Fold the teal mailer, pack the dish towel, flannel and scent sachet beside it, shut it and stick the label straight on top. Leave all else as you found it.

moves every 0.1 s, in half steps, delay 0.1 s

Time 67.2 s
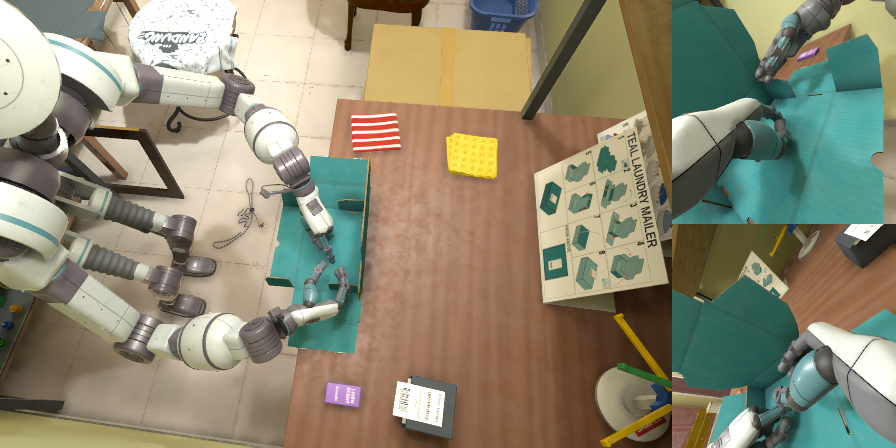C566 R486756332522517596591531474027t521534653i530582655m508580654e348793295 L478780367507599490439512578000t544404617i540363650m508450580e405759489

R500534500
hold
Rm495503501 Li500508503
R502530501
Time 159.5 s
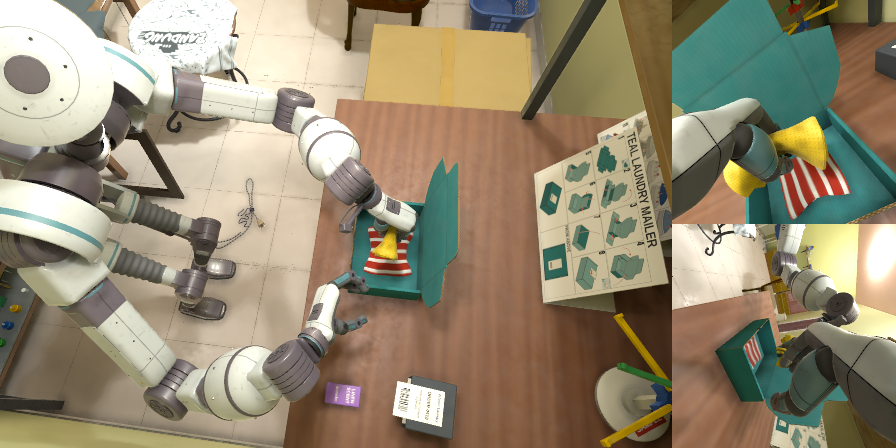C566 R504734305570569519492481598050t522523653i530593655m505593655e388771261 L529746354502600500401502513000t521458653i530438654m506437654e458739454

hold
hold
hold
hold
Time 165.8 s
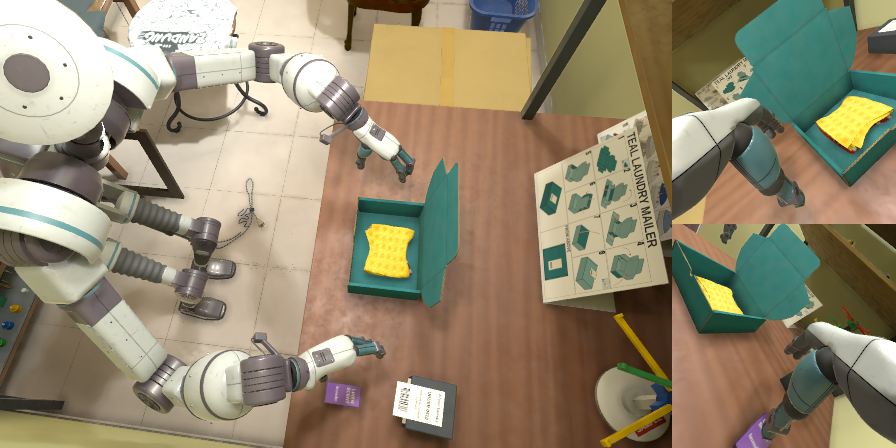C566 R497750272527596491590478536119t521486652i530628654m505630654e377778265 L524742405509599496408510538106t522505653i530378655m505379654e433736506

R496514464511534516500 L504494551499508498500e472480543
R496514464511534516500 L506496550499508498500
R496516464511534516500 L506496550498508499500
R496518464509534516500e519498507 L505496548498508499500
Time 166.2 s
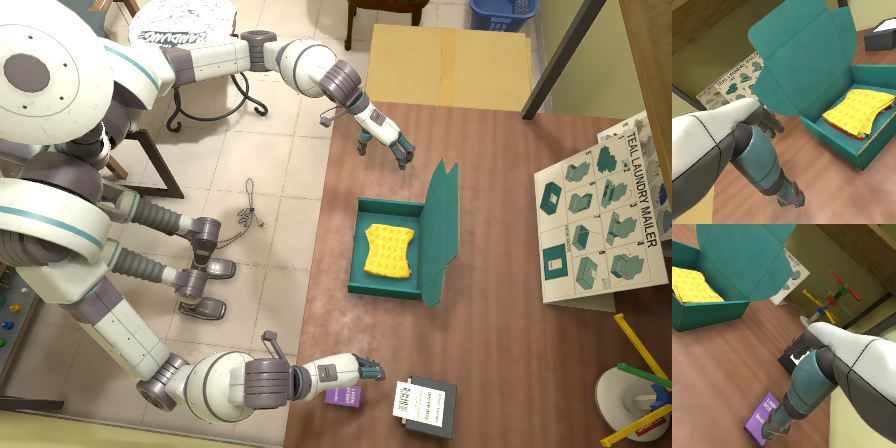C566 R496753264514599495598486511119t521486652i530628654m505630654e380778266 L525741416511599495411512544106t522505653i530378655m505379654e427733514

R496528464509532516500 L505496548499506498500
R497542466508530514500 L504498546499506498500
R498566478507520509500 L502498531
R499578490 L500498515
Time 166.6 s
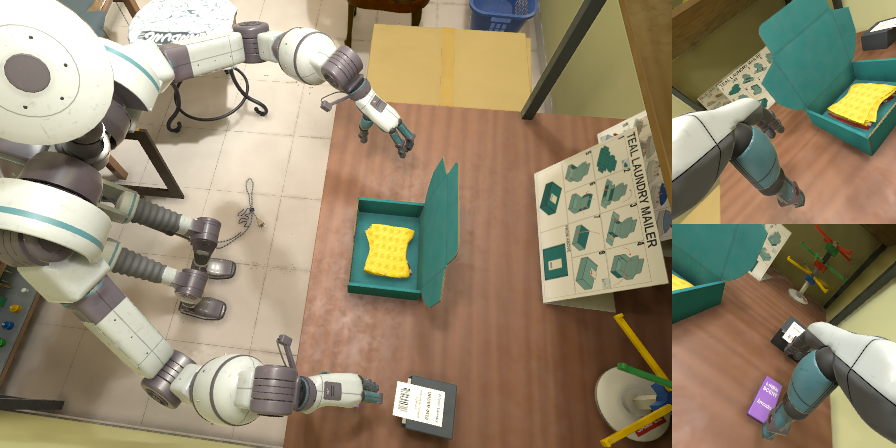C566 R494758258504600499600496491119t521486652i530628654m505630654e381778267 L526741424512599494413513547106t522505653i530378655m505379654e422730519

R499556498501502502500 L501500502500502500500
R499522498
L500500500500500500500
hold
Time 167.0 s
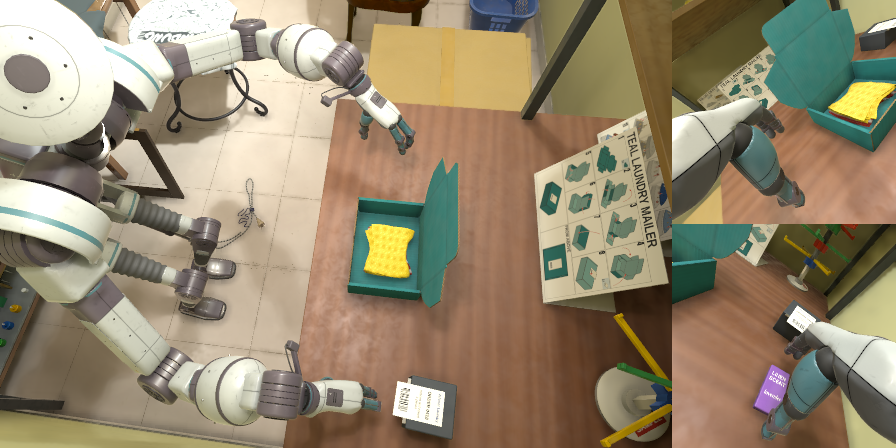C566 R494769257502600500599498487119t521486652i530628654m505630654e377781269 L526740426512599493414514549106t522505653i530378655m505379654e421730520

hold
hold
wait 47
R498514501t500509502i500497501m501496501
R494530500t500512502i500493501m501492501
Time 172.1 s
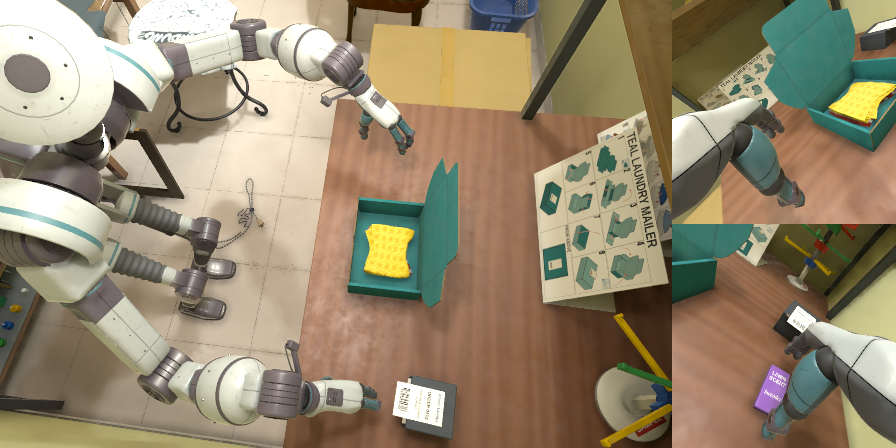C566 R494769257502600500599498487119t521486652i530628654m505630654e376782270 L526740426512599493414514548106t522505653i530378655m505379654e421730520

R494538500t500514501i500490500m500490500
R498534501t500512500i500490499m500489499
R501520502t500510500i500491500m500490500
Rt500505500i500491500m500489500
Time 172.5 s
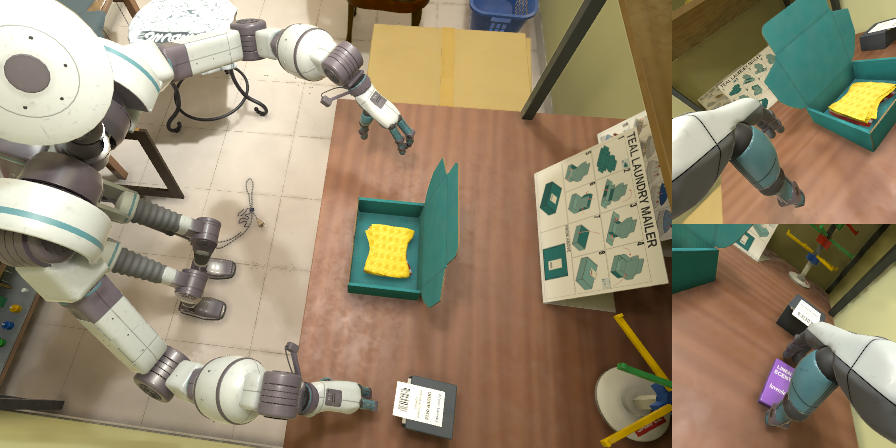C566 R493776257502600500599498487096t521502653i530617655m506619654e373783271 L526740426512599493414514548106t522505653i530378655m505379654e421730520

R500500500t500506500i500495500m500489500
Rt500501500i500501500m500501500
Rt500506500i500501500m500502500
Rt500510500i500497500m500501500
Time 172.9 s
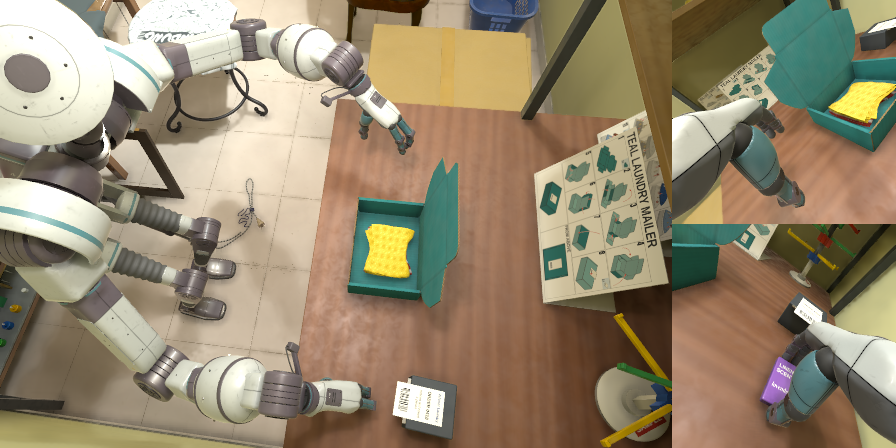C566 R493777257502600500599498487086t522505653i530611655m506611654e373784271 L526740426512599493414514548106t522505653i530378655m505379654e421730520

R500492500t500511500i500494500m500497500
R500454500m500496500
R500412500t500510501i500493501m500495500e543474482
R501388504e558464478
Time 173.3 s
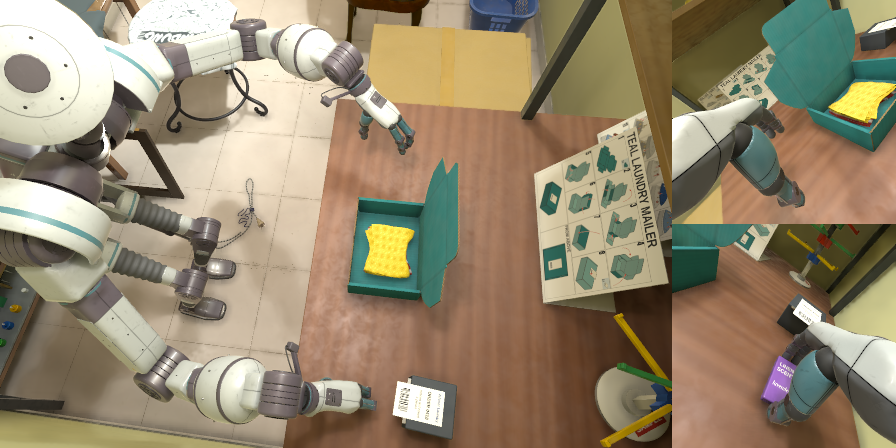C566 R493771257502600500599498487085t521507653i530612654m506612655e377781269 L526740426512599493414514548106t522505653i530378655m505379654e421730520

R503392512t500510500e563462479
R512408536e566466492
R522430565e567474511
R533460590e560486529
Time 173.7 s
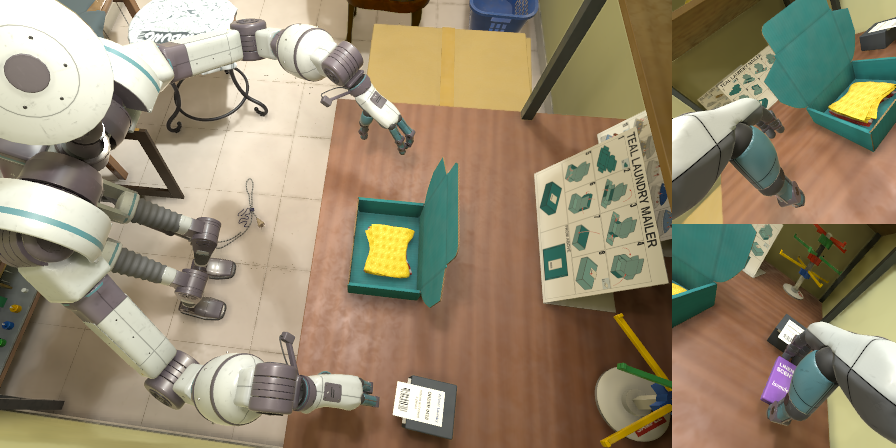C566 R495750262502600500599498487084t521507653i530612655m506612655e390775268 L526740426512599493414514548106t522505653i530378655m505379654e421730520

R538484601e551496542
R539498605e545502550
R539500605e543502552
R537502606e543502552
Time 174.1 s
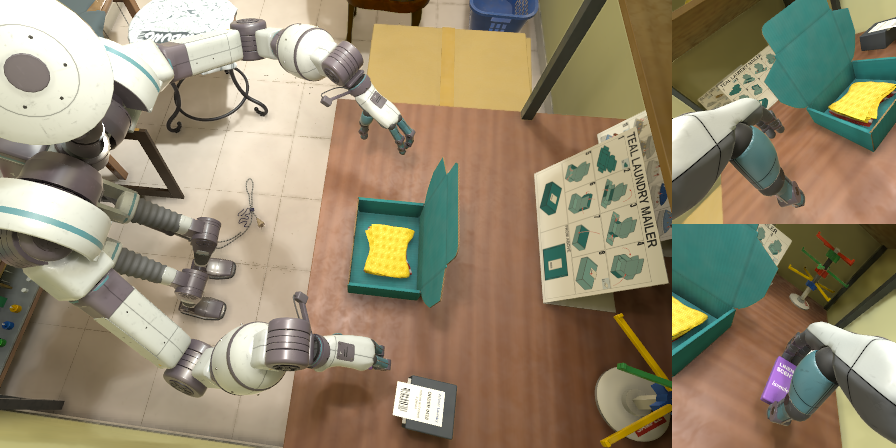C566 R503747282502600500599498487084t521507653i530612655m506612655e400774277 L526740426512599493414514548106t522505653i530378655m505379654e421730520

R537502606e544502554
R539500605e543498557
R539498605
R537500606
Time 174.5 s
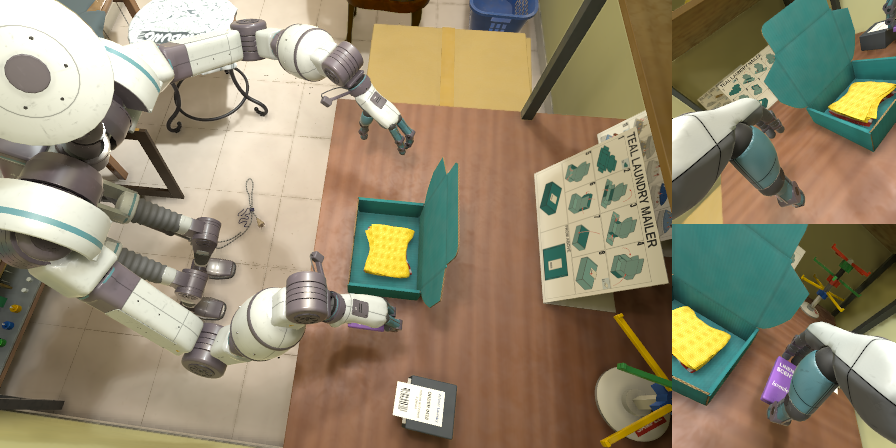C566 R509747302502600500599498487084t521507653i530612655m506612655e407774286 L526741426512599493414514548106t522505653i530378655m505379654e421730520

R537502606e539486537
R539500605e540476516
R539498605e541464499
R537500606e542466511
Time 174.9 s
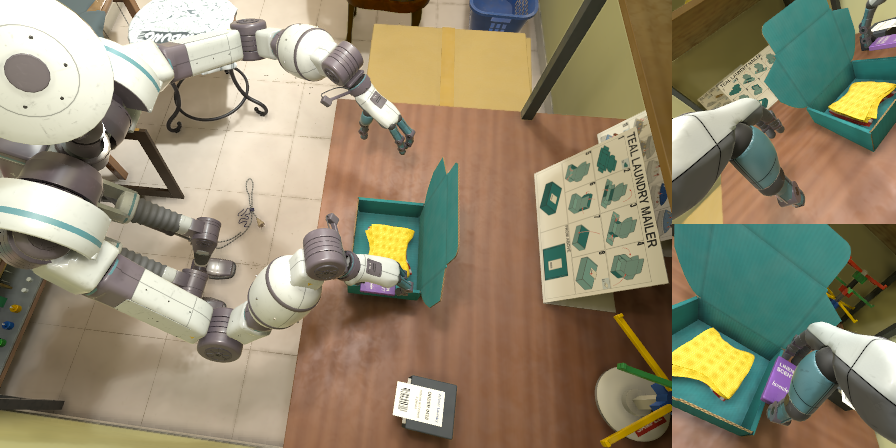C566 R518747326501600499599499487084t521507653i530612655m506612655e418769294 L526741426512599493414514548106t522505653i530378655m505379654e421730520

R537500606e545460506
R538502608502498499500e550452501
R537500598e548448501
R523500560e530468504
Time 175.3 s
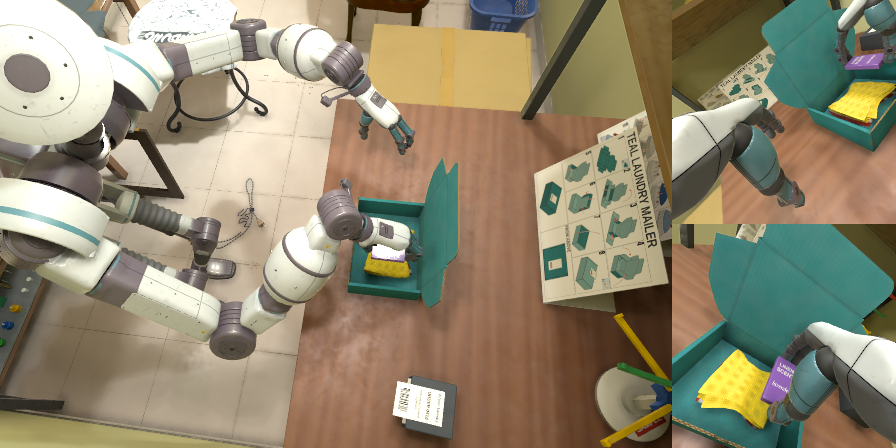C566 R526747348501600499599499487084t521507653i530612655m506612655e428759296 L526740426512599493414514548106t522505653i530378655m505379654e421730520

R508498523e510488499
hold
hold
Rt501511500
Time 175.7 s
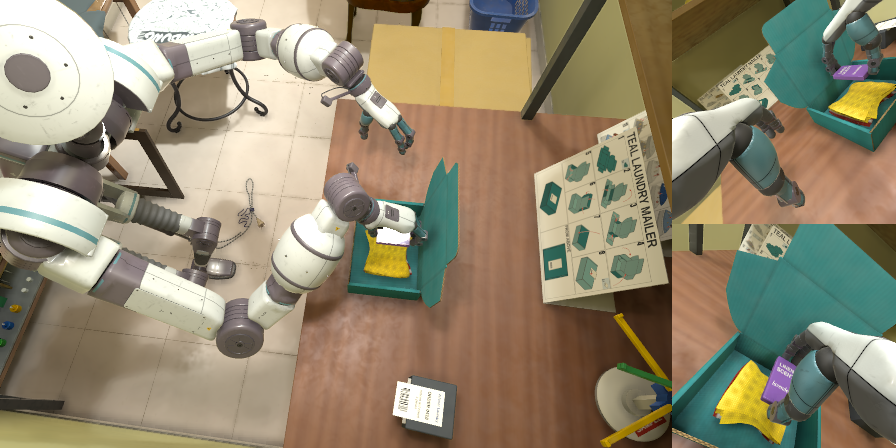C566 R528747354502600500599498487084t521507653i530612655m506612655e429757295 L526740426512599493414514548106t522505653i530378655m505379654e421730520

hold
R500520500
R500556500
R500580500
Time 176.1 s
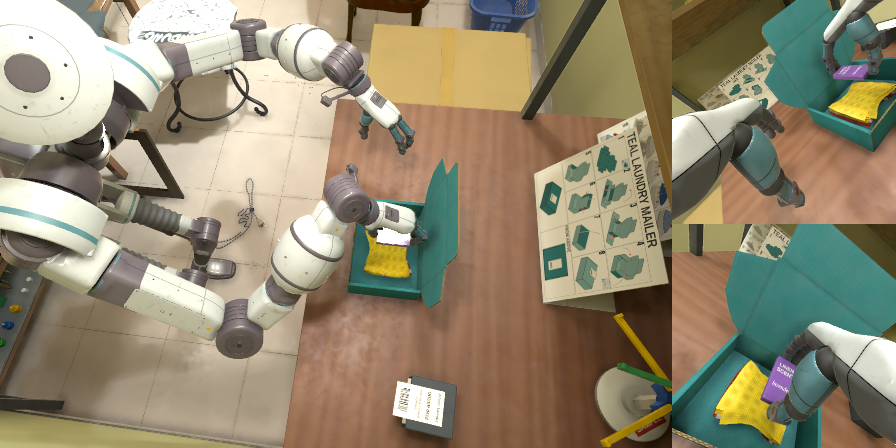C566 R528750354502600500599498487084t521507653i530612655m506612655e427760295 L526740426512599493414514548106t522505653i530378655m505379654e421730520

R502578499
R500564500
R500552500
R500534500
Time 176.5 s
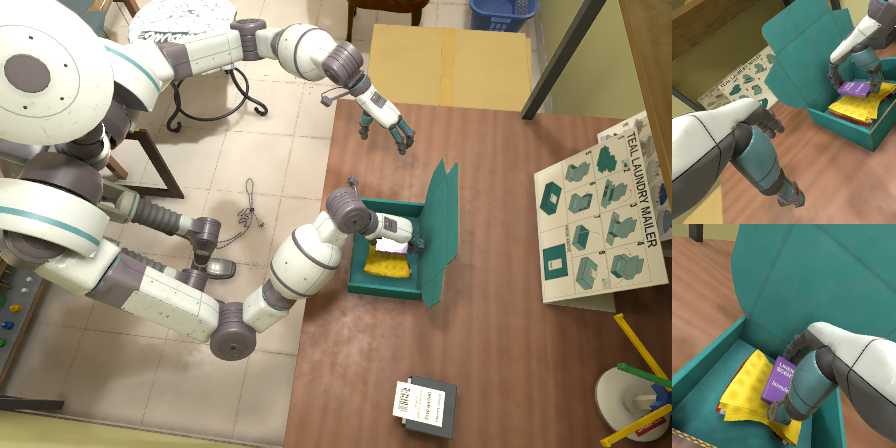C566 R528765354501600500599499487084t521507653i530612655m506612655e421766295 L526740426512599493414514548106t522505653i530378655m505379654e421730520

R500516500
hold
hold
Rt501508500i500495500m500497500
Rt500503500i500498500m500499500
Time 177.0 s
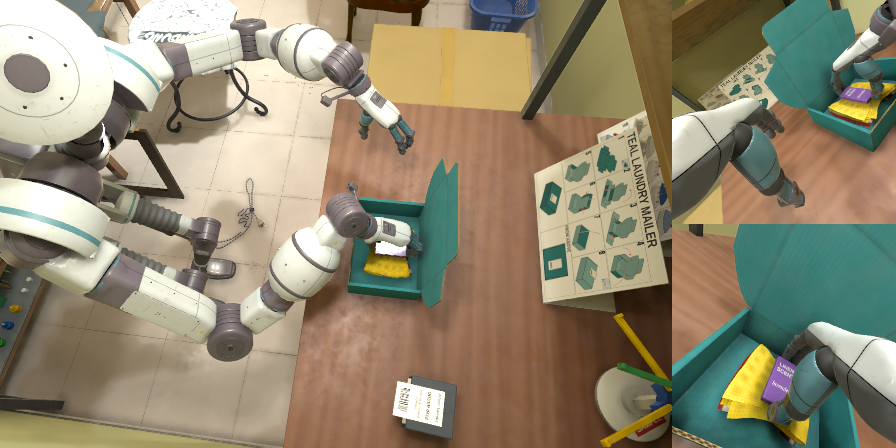C566 R528768354502600500599498487086t521506653i530612655m506613655e420767295 L526740426512599493414514548106t522505653i530378655m505379654e421730520

Rt500499500i500501500m500501500
hold
Rt500499500i500501500m500501500
Ri500501500m500501500
Rt500497500i500503500m500503500
Rt500491500i500507500m500506500
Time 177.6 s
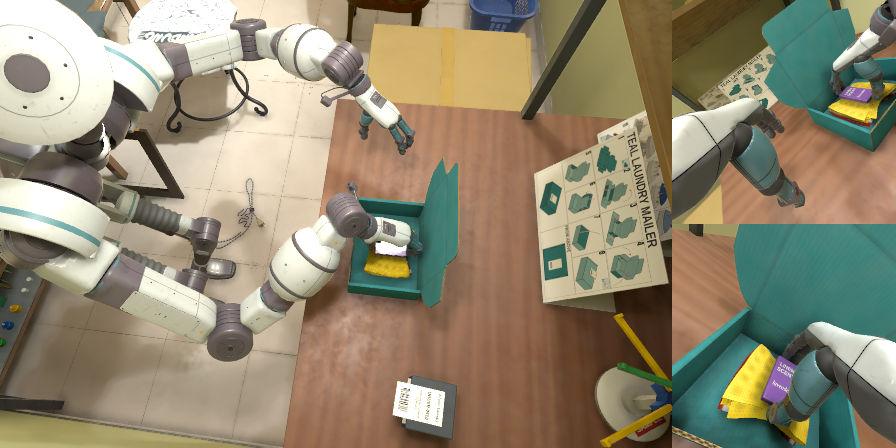C566 R528768354502600500599498487090t521504653i530614655m506614655e420767295 L526740426512599493414514548106t522505653i530378655m505379654e421730520

Rt500489500i500510500m500509500
Rt500491500m500508500
Rm500504500
hold
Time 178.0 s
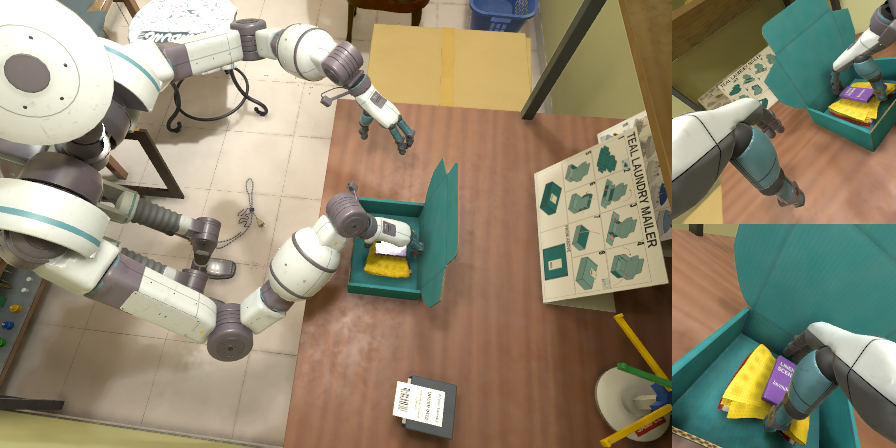C566 R528768354502600500599498487110t521492653i530623655m506623655e420767295 L526740426512599493414514548106t522505653i530378655m505379654e421730520

Ri500499500
hold
hold
Rm500502499
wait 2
R485458500t500504500i500497500m500497500e511486493 Lt500497500i500503500m500504500
R468416498t500507500i500494500m500493500e522476490 L499500498t500493500i500507500m500508500
R453396494497496497500t500509500i500491500m500490501e522472483 L498494492501504498500t500490500i500509500m500510500
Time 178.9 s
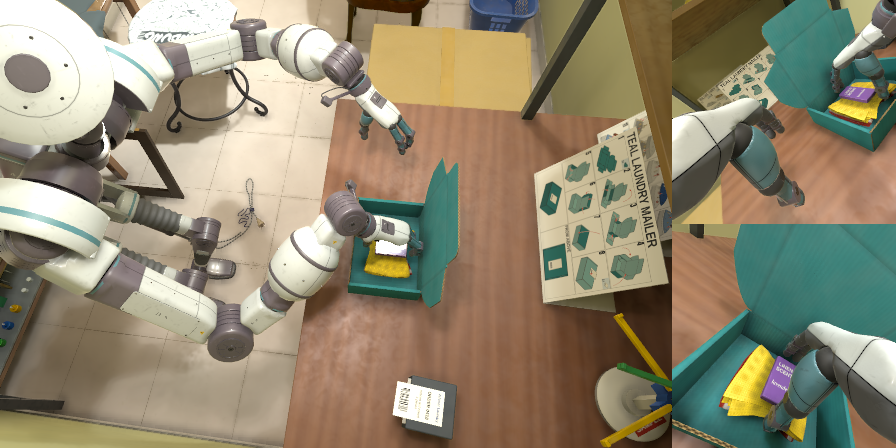C566 R527763354502600500599498487106t521495653i530621655m506622654e421766294 L526741426512599493414514548102t522503653i529381655m506381654e421730520

R448410492493492496500t500510500i500491500m500489501e515476479 L498488484503508495500t500490500i500510500m500510500
R463436494485484492500t500511500i500490500m500489500 L500478471508512490500t499490500i500510500m500510500
R482466497480476489500t500511500i500490500m500489500 L499472459511518487500t499489500i500510500m500511500
R493484496477472485500t500511500i500490500m500489500 L499470451510522485500t500490500i500510500m500511500
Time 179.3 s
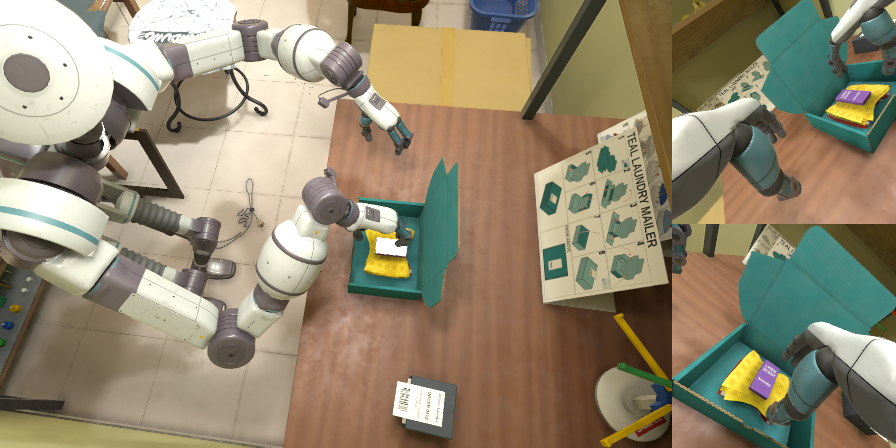C566 R518746352509599491600491498076t521510653i530607655m506606655e424760288 L525737421518598497419516556073t521489653i529395655m506396654e425730517

R495484497479472485500t500510500i500490500m500495500 L499468451510522483500t500491500i500505500m500505500
R493484498479472485500t500502500i500496500m500495500 L497468451510522483500t500498500i500505500m500504500
R495486497479470485500t500502500i500496500m500496500 L495466452510522485500t500498500
R495486497479470483500t500498500i500499500m500499500 L497466453510522485500m500501500
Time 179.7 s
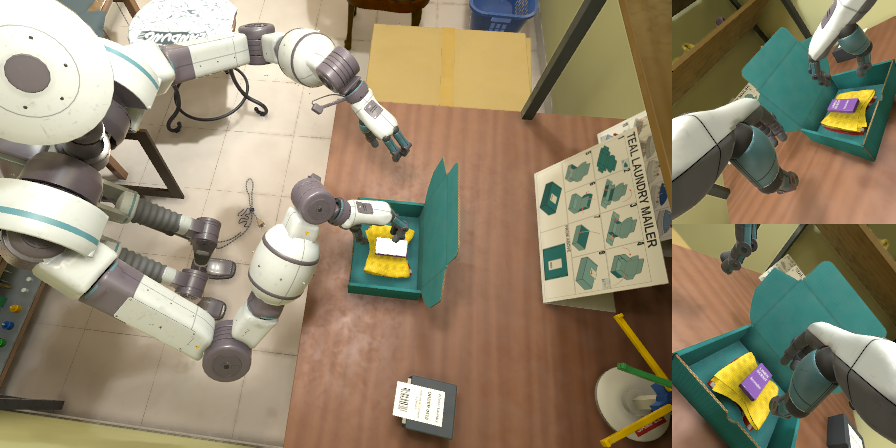C566 R518743351521596480597482518062t521517653i530599655m506599655e423758282 L526730412528596500430520568059t521482653i529402655m506403654e429729514

R495486495479472483500t500506499i500495499m500498499 L499468452510522485500t501491499i500506499m500503500
R495486497479472485500t500501500i500499500m500499500 L497470451510522485500t500499500i501501500m500501500
R495486495479472485500t500502500i500498500 L497468453510522485500e528484480
R495486495479472485500i500501500 L497468453510522485500m500499500
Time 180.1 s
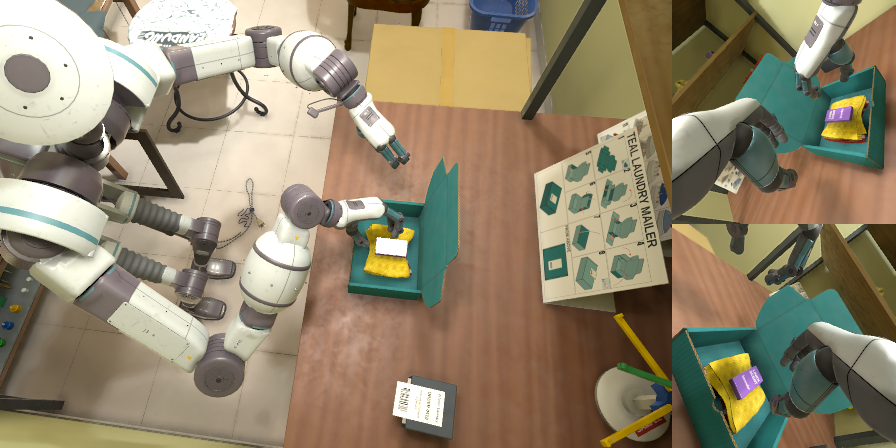C566 R518739350539587471587476543057t521519653i530596655m506596655e419754272 L526723401539592502446521581054t522479653i530405655m506405654e436727508

R495488495479472485500 L497468453510522485500t500501500i500499500
R495488495479472485500 L497468453510522485500
R495488495479472483500e480476451 L497468453510522485500
R495488495481472482500 L498468455510522483500
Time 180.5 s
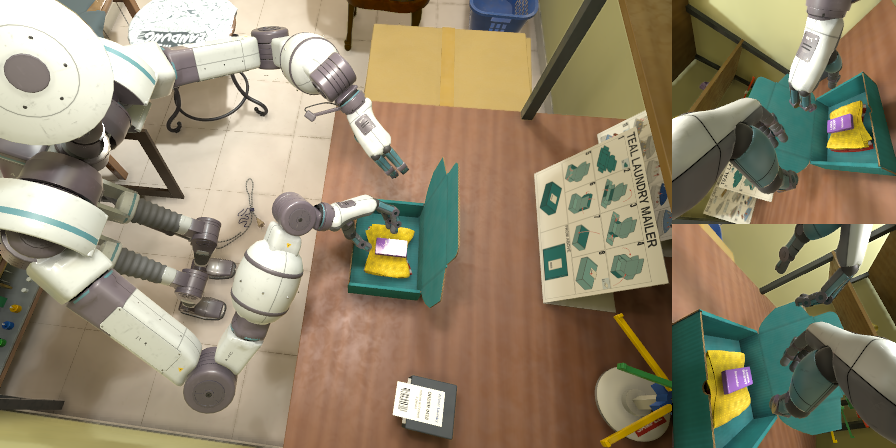C566 R517736349555577467573475563057t521519653i530596654m506596655e416750263 L526716391550587503461519590055t522480653i530404655m506404654e442724503

R494488493481472484500 L497470453510522483500
R496488493479472485500 L497470453510522485500
R496486493479470485500 L497468453510520485500
R496488495479470485500 L497468453510522485500
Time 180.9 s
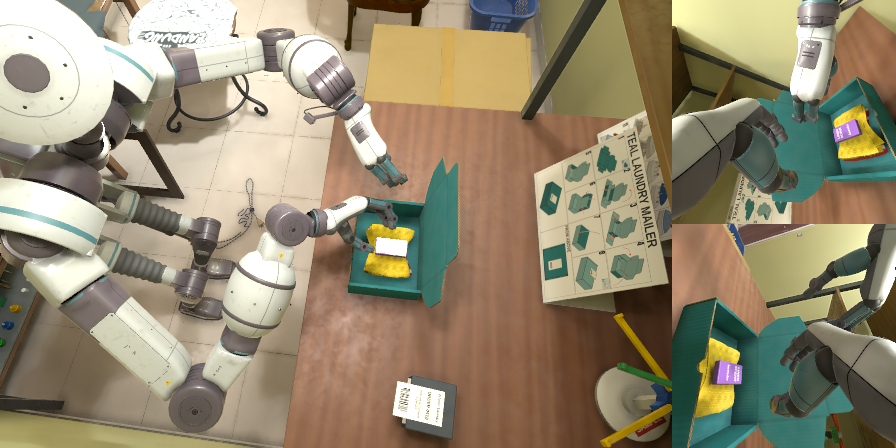C566 R517733348570565469556478580056t521519653i530596654m506596655e412745253 L526709381560580501478516596055t522480653i530404655m506404654e447721497

R495488491479472485500 L498468455510522485500
R496488493479472483500 L500468454510522485500
R496488493479472483500 L500470454510522485500
R498486492479472485500 L500470454512522482500
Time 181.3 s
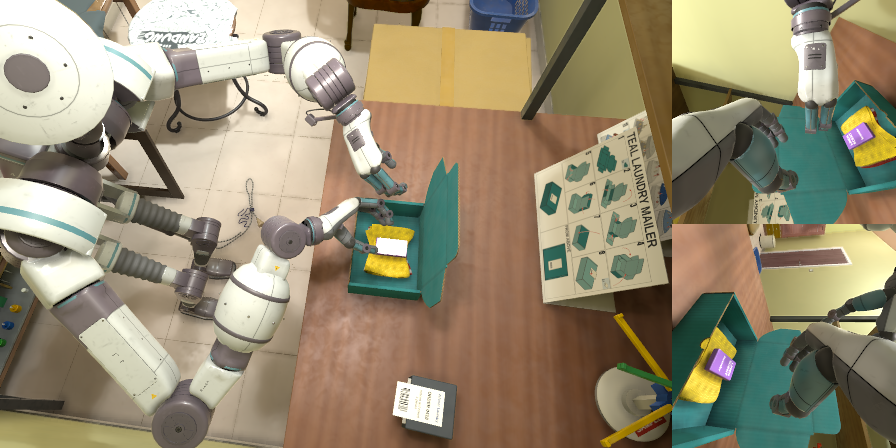C566 R517730347582551475536486592056t521519653i530596654m506596655e407738244 L526702372568573497495509599055t522480653i530404655m506404654e453717491

R497488490479472485500 L498468455510522485500
R497486490479470485500 L498466455510522485500
R497488490479472485500 L499470457508520485500
R498492492487482491500 L499482473506512490500
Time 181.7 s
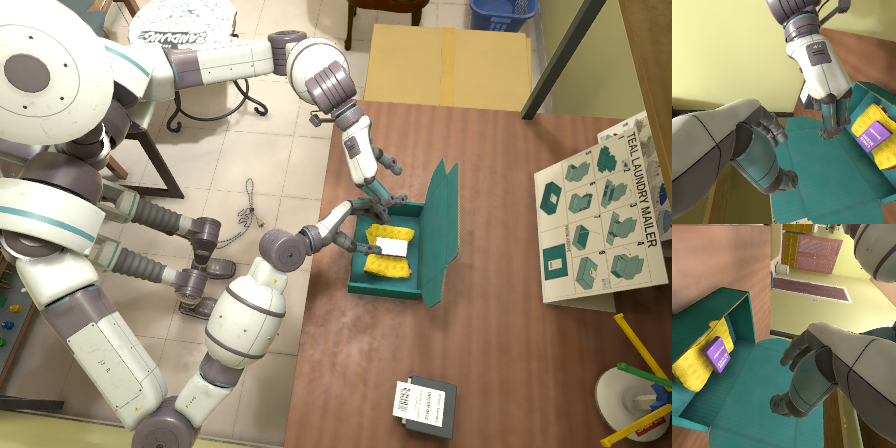C566 R517726345591539486516498599056t521519653i530596654m506596655e403729236 L526695362575565491511501599055t522480653i530404655m506404654e458713485

L499494490
R501500502
hold
hold
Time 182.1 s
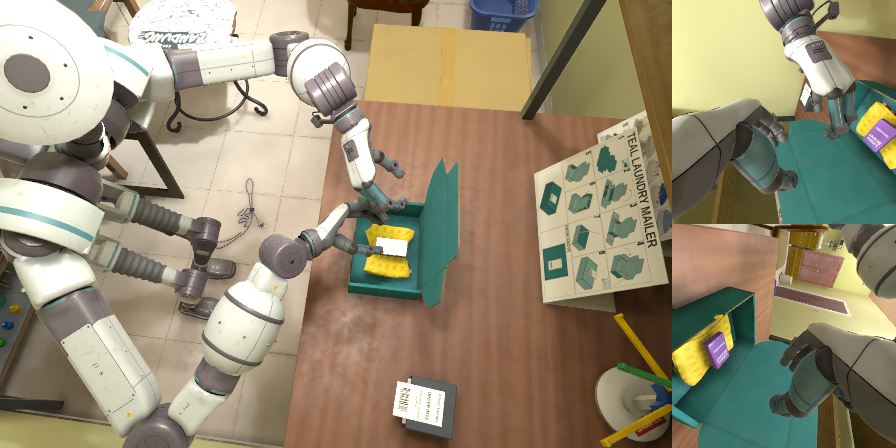C566 R516726345592537488513500599056t521519653i530596654m506596655e402728235 L526695361576564490513500599055t522480653i530404655m506404654e458713484

hold
R500500500e499510504
Re496534516
Re495556526
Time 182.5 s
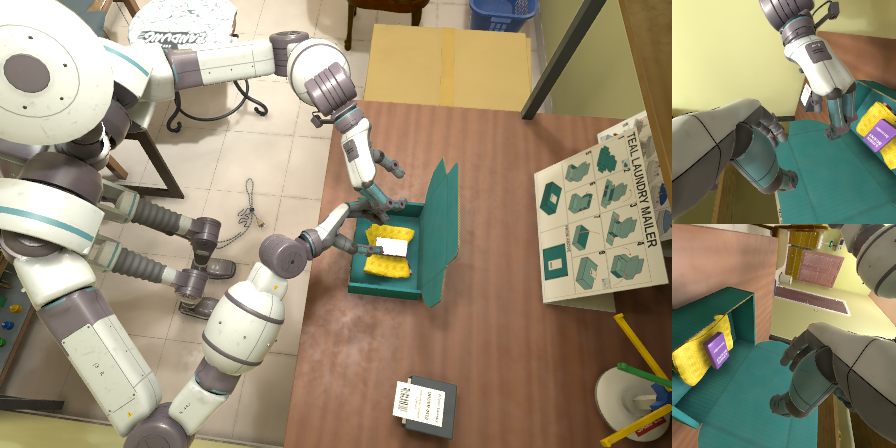C566 R516726345592538488513500599056t521519653i530596654m506596655e402728235 L526694361576564490513500599055t522480653i530404655m506404654e458713484

Re493566533
R500500500e492568538
Re493568541
Re492570546
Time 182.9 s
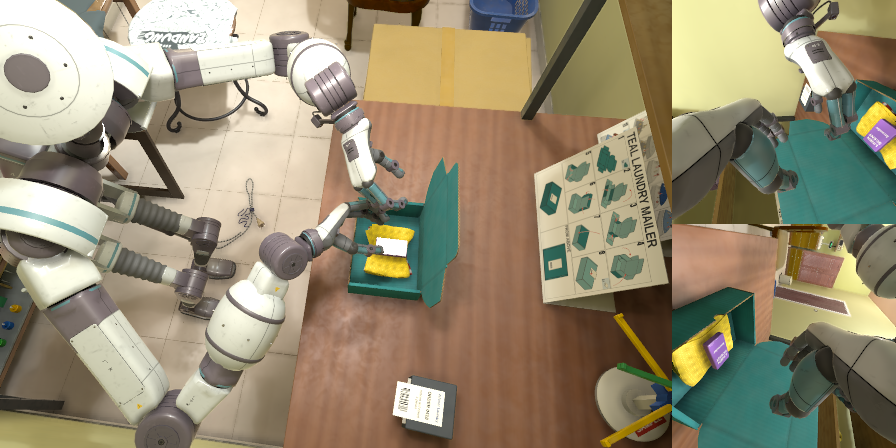C566 R516726345592538489512500599056t521519653i530596654m506596655e400743243 L526694361576564490513500599055t522480653i530404655m506404654e458713484

Re493572552
R502498499499502498500e493570556
Re492570560
Re493568566
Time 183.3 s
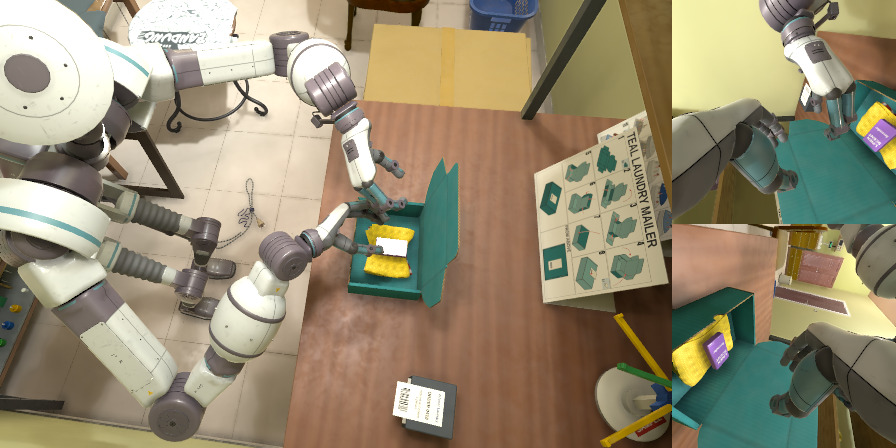C566 R517726345592538489512500599056t521519653i530596654m506596655e399757254 L526694361576564490513500599055t522480653i530404655m506404654e458713484

Re494568570
Re494564576
Re495562580
Re497558586
